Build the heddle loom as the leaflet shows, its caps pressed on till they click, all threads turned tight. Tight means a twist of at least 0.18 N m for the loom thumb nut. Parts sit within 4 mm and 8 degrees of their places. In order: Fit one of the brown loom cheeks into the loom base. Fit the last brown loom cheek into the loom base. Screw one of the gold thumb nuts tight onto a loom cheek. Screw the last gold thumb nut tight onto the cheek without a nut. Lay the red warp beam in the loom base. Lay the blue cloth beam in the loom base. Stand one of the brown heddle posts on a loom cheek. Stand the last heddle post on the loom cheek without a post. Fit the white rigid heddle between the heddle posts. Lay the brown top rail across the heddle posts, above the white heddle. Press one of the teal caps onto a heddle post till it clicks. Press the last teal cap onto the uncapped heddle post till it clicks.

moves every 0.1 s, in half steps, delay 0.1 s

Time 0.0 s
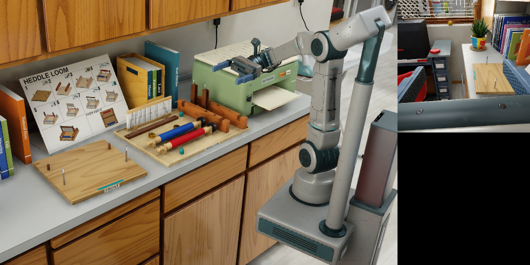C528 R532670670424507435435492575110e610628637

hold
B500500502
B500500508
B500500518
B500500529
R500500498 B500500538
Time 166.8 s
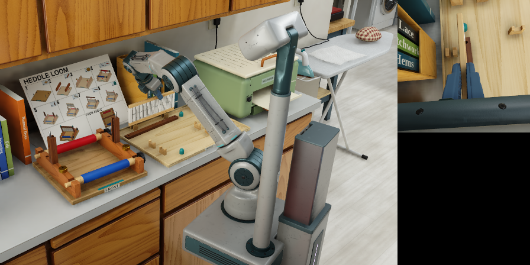C528 R474720727540581544569506428007e494652628

R539482394500502500500e549440418
R537482395
R533482395500502502500
R527480393500504502500
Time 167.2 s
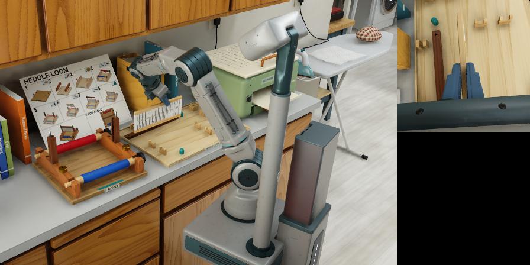C528 R481717705539581544568507427007e506640612

R519476392
R507472389502502500500
R497470390502502500500
R485468393500504502500
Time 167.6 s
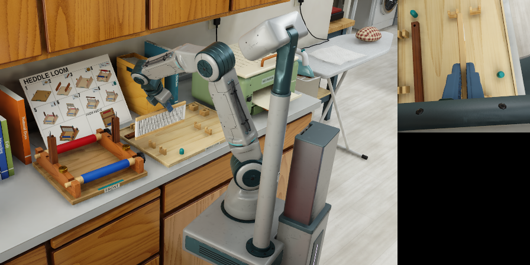C528 R484712683539581545567508427007e522632604

R473466396500504502500
R464464401
R456462403502502500500
R444460408
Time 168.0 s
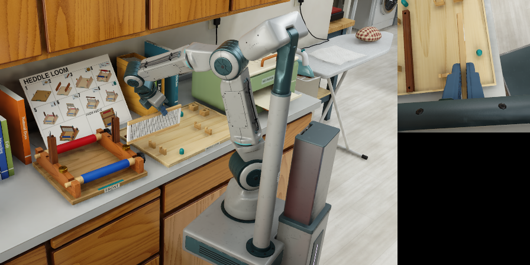C528 R477705662539581545566509426007e529630601

R433460415500502502500
R422462426500502502500e453514468
R415464439502502502500
R406464452502502502500
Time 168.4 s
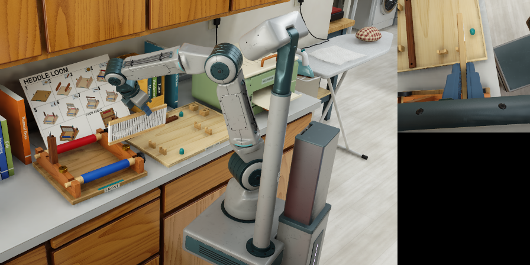C528 R462697647538581545565511425007e521633595

R399466468502502502500
R394468485502502502500
R393472495502502502500
R408478504
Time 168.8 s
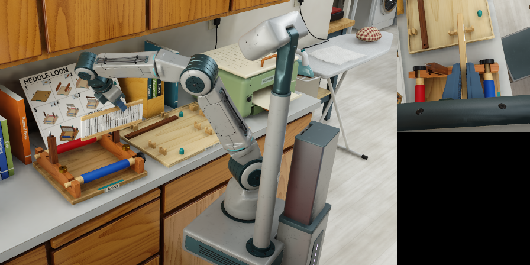C528 R440690642538580545563513424007e502642591

R427484510
R458490507
R484496503
hold
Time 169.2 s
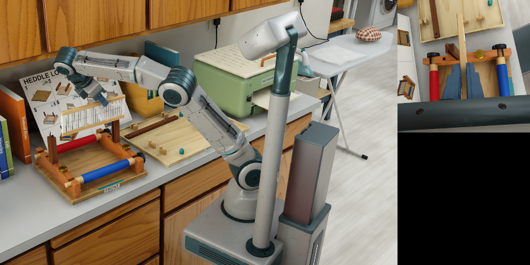C528 R430688643538580545563513424007e492649593

R502498502
R496498502
R481498510498500502500
R463502517496500504500
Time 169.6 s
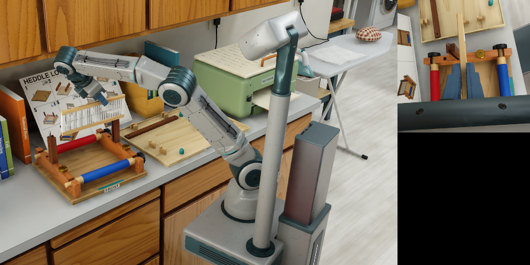C528 R429687644538581545563513424007e490650594

R456508522496502504500
R461512519
R479516512498500502500
R492518505
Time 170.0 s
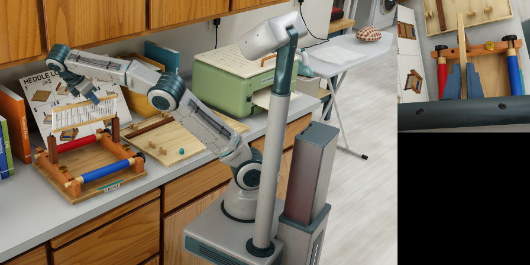C528 R421690647536582543563513423007e483657598

R502512502
R504506502
R502504502502500500500
R500504500504500498500
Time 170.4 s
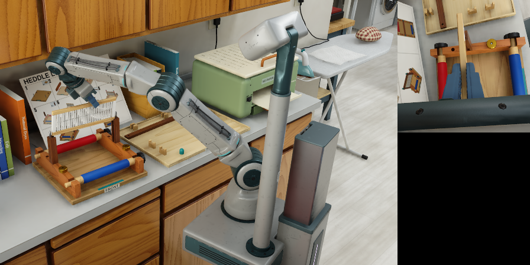C528 R422691648536582544563513423007e483656598

R496504498504500496500
R496504498504500496500
hold
hold
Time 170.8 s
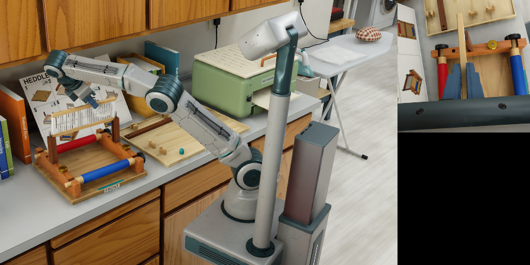C528 R421692648538580546563514424007e482658597

R500500498
hold
hold
hold
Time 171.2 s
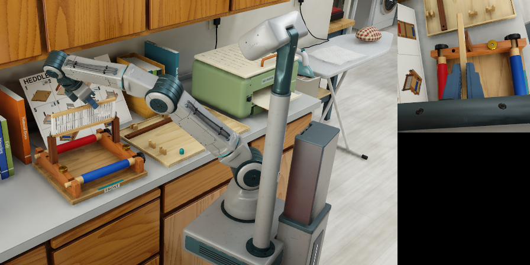C528 R421692647538580546563514424007e482658597

R498514504494500495500
R495530508489500491500
R491542511489500491500
R495542506491500493500
R498544502494500497500
